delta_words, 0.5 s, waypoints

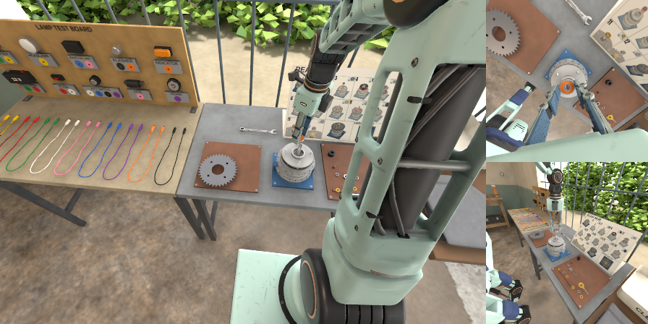R 187 509 468, 0 100 0, 65 0 76, 36. Base. Camera 710, 0 82 57, 100 0 0

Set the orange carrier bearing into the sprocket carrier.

R right 5 down 4 near 3 tipaway 0 close 3 B500500500
